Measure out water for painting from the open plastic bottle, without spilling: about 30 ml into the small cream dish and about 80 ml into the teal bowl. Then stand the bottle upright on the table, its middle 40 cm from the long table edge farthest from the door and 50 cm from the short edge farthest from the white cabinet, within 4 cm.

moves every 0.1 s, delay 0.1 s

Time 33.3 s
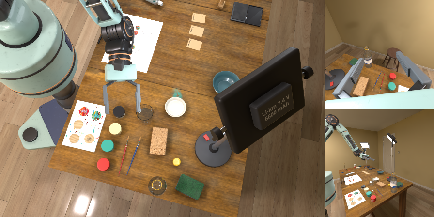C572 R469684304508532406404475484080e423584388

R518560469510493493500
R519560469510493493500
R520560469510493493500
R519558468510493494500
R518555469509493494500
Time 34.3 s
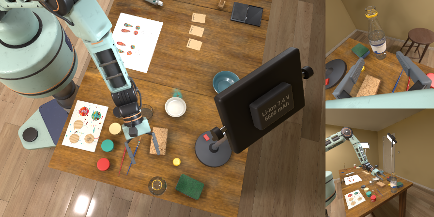C572 R484731277530551419407498464080e441615357

R507514487
R505508492
R502504495
hold
hold
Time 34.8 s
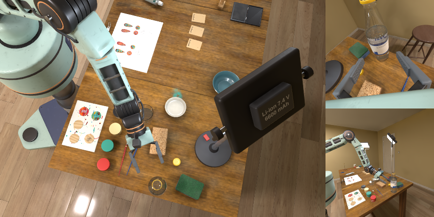C572 R487738272532552421407500463080e442621352

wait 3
R500499500
hold
hold
R500500498
R501501495
R503504490
R506506485
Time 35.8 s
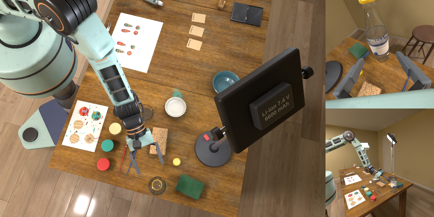C572 R487738271532552421407500463080e442622351

R509509479
R511511474
R511512472
R511512471
R510511474
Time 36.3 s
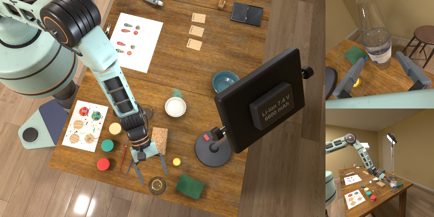C572 R491742261532552421407500463080e443628347

R509510478
R506507485
R504504490
hold
hold
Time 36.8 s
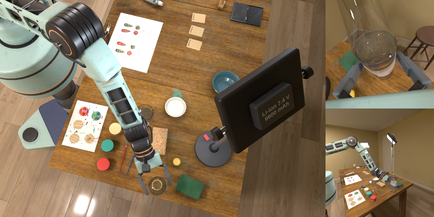C572 R494746253532552421407500463080e443636343

hold
R500499500500500500474
hold
hold
hold
hold
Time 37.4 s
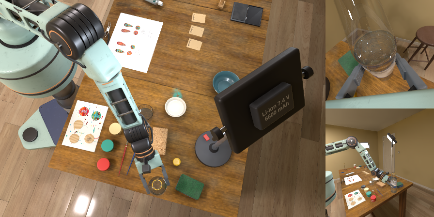C572 R494746253532552421407500463063e443636343

hold
hold
hold
R500497500500500500493
R500493500500500500504
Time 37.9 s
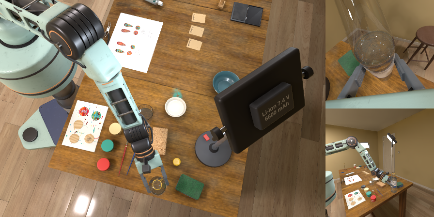C572 R494746253532552421407500463059e443636343

R500486500
R499478500
R499470500
R499463501
R501458504
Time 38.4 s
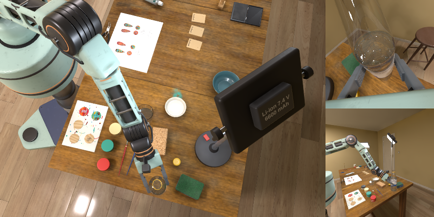C572 R494740253532552421407500463059e442632345

R502456510501499499500
R504460519502498499500
R506465527504497499500
R508474537505497498500
R510480546506496498500
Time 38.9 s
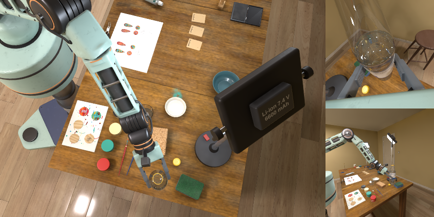C572 R495724258534554423408502461059e439617351

R512489556507496497500
R514494562508495497500
R516499567509495497500
R516500569509494497500
R515500570509494497500
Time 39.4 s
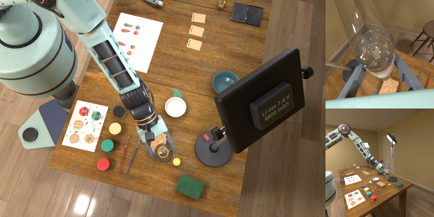C572 R501719281541561432411510456059e435606359

R515500571509494497500
R515502569510494497500
R515505568511495497500
R514508565512496497500
R513511562513497496500
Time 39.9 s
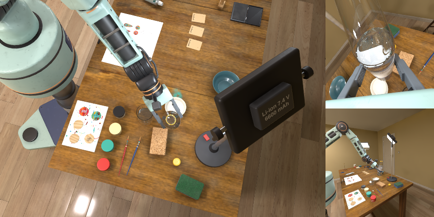C572 R508721311549568445416520450059e434600366

R512515560514497496500
R512518557515498496500
R511521555516498496500
R510524553517499496500
R510525552518499496500
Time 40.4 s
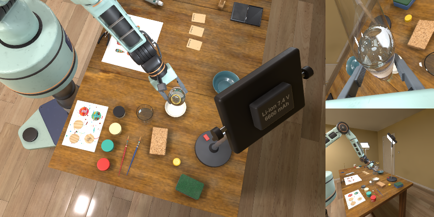C572 R514727336554574461419535453059e434600366

R510526551518500497500
R510525551518500497500
R510524550517500497500
R509521545515500496500
R508518539514500496500
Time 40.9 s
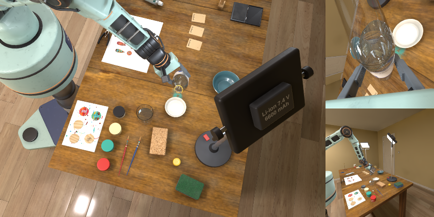C572 R518739358558579481421549464059e437609358

R506515532511500497500
R505511526509500498500
R503507519506500498500
R502505513505500499500
hold
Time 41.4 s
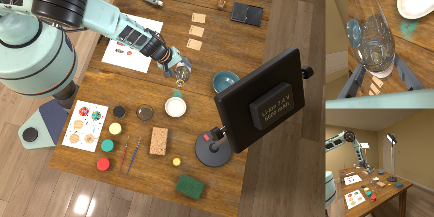C572 R521746372561579494423558473059e440618351

hold
hold
hold
R499499500501500499500
R499501500503500499500e495509484
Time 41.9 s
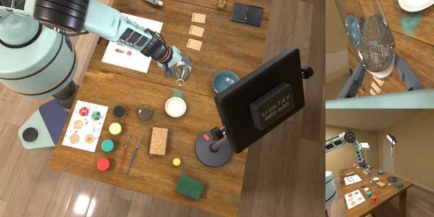C572 R522747373561579496423559474059e440620350

R499504500507500498500e490519469
R499506500510499498500e485528458
R500508500513499497500e480536450
R500508500514500497500e477542448
R500507500514500496500e475544451
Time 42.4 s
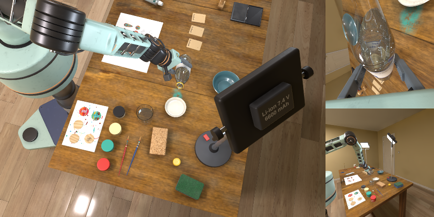C572 R522749373563578504424562480059e436628338

R500507501514500496500e475545456
R500507502512500497500e477543464
R500506502511500497500
R500506502510500498500
R499505501510500498500e483533480
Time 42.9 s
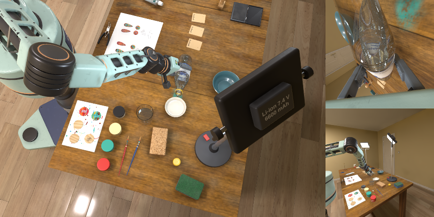C572 R522753374566573518427568492059e426646321

R499504501509500498500e484530483
R499502502508500498500e485529485
R500502501506500498500
R500500501505500498500
R499501501504500499500e491515493
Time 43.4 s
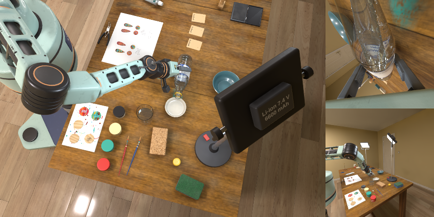C572 R522755375568568527429571501059e420657314

Re493512495
R499499500
hold
hold
hold
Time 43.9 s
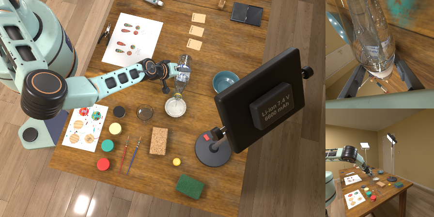C572 R522756375569567529430571503059e417662312

hold
hold
hold
hold
hold
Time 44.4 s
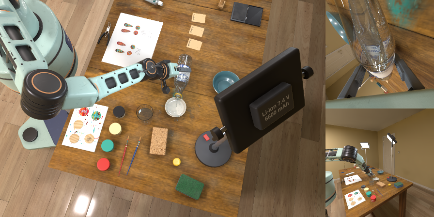C572 R522756375569567529430571503059e417662312

hold
hold
hold
hold
Re498505497
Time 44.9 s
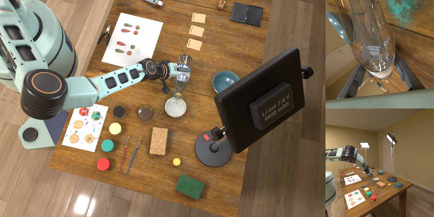C572 R522756375569567529430571503059e417662312

R500497500499500500500
R500496499497500500500e500500500
R499495499493500501500e504494503
R499493499490500502500e505490504
R499489498488500502500
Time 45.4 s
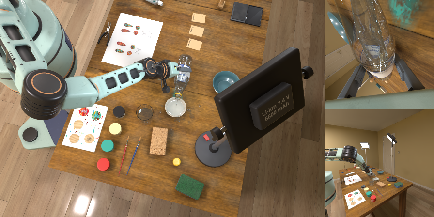C572 R522755374568568527429571501059e417662312

R499488497486500503500
R498488498485500503500
R499486498483500503500
R501487500484499503500
R503487502485497502500
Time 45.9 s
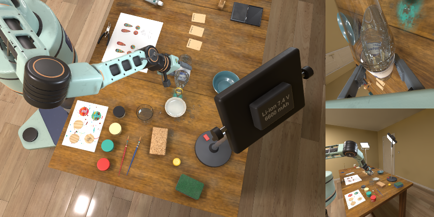C572 R522751374565575512426566487059e423651317

R507489506488493501500
R511491510491488500500
R515494514495484499500
R518496517498480499500
R520498518499479498500
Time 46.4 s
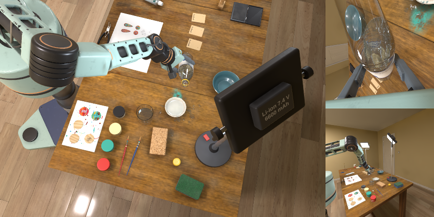C572 R525747376563578506428561467059e431640327

R520497519500477498500
R520498520500478498500
R520497520500477498500
R520497520500478498500
R519497519500478498500
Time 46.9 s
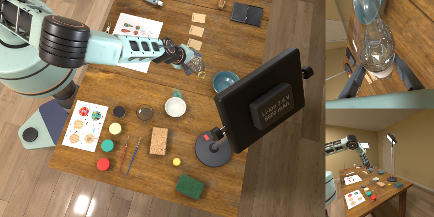C572 R534747385559576526444562445059e438635337

R519497518500478498500
R518497518500478498500
R516497515501481499500
R512498513501484499500
R507499508501490500500
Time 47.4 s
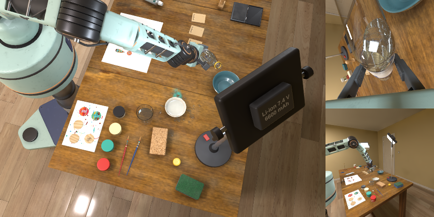C572 R542747392550575544466563431059e448633353

R504499505501494500500
hold
hold
hold
hold
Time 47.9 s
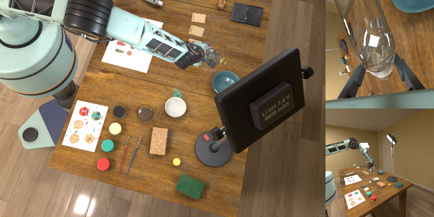C572 R545747395545575549473564428059e450636356

hold
hold
hold
hold
hold
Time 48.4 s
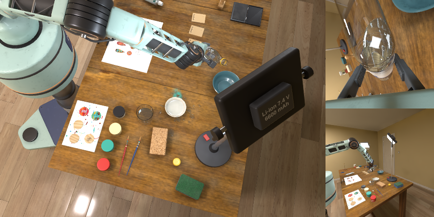C572 R545747395545574549473564428059e450636356

hold
hold
hold
hold
hold
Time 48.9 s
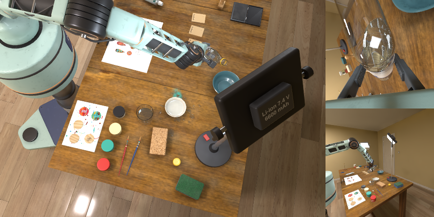C572 R545747395545574549473564428059e450636356

hold
hold
hold
hold
R500500500502500501500
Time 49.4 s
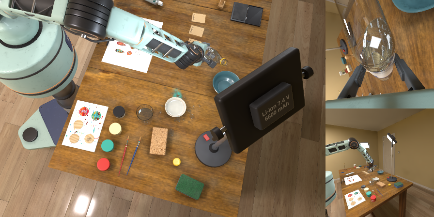C572 R545747395545574549473564428059e450636356

R500501500503500502500
R500504500506500504500
R500505500508500506500
R499508499510500507500
R499509500511500508500
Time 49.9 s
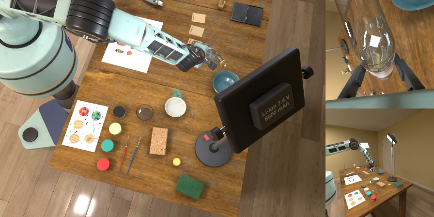C572 R545748395542573553470567432059e451638357

R499509500512500508500
R499508501511500508500
R499507501511500507500
R499506501509500507500
R498505501509500506500
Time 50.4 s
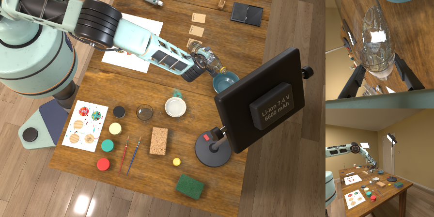C572 R545752395533568565462573443059e454648357

R499501501508500506500
R499498501507500505500
R499495500507500504500
R499494500506500504500
R499494500505500503500
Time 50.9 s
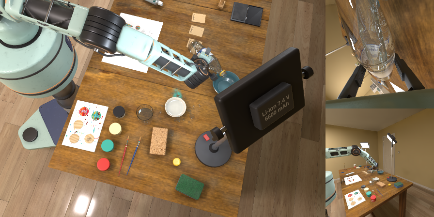C572 R544753395528563573456575452059e455655357

R499494500504500503500
R499495501
R499496500502500501500
hold
hold
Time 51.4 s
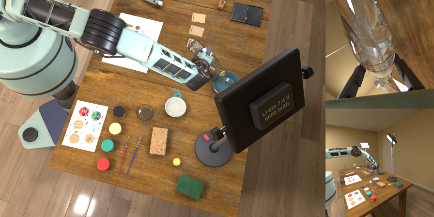C572 R544752396525560576453576456059e455657357

hold
R500498500
R500498500501500500500
hold
R499498500
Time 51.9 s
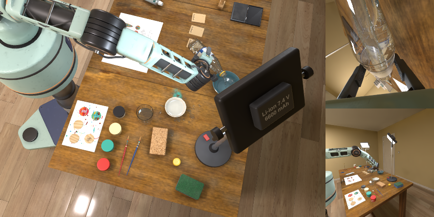C572 R544751396525559576453576456059e455657357

hold
R499497500501500501500
Re499502497
hold
hold
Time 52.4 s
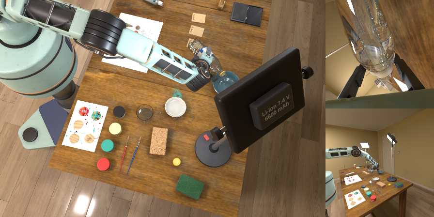C572 R544751396525559577452576457059e455657357

R500498500
hold
R500497500
hold
R499497500501500500500
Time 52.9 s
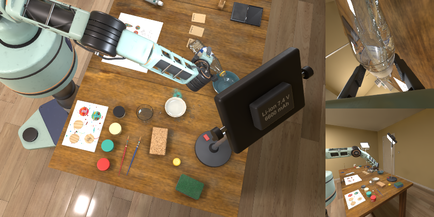C572 R544751396525559577452576457059e455658356

hold
hold
hold
R500498500
hold
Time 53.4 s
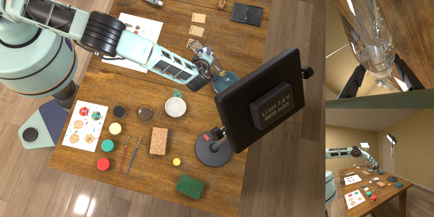C572 R544751396525558578452577458059e455658356

R500498500501500501500
R499499500500500500500
R499500500499500499500
R499503500497500497500
R500505499495500496500
